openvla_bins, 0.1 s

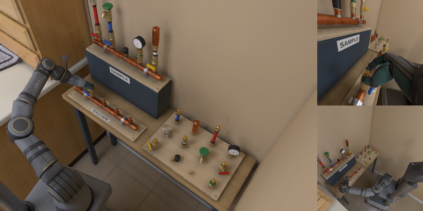R -334 -97 1302, 32 18 93, 82 45 -36, 20, tips 15 23 104, 18 54 105, 7 56 105. Base. Camera 1105, 4 -62 -78

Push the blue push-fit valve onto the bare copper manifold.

125 129 116 128 128 128 91 128 128 128 129 127 128 128 128 128 128 128 128
